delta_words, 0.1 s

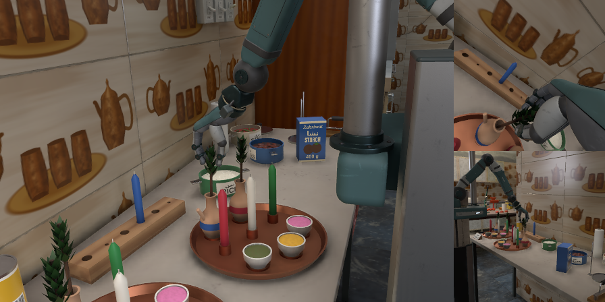R -56 324 903, 0 100 0, -81 0 58, 27, tips 15 23 124, 24 65 125, 6 65 125. Base. Camera 529, -2 32 95, 100 5 0

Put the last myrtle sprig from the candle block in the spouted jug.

R up 3 near 1 ccw 1 close 4t500503499i500498500m500500500 B500500500
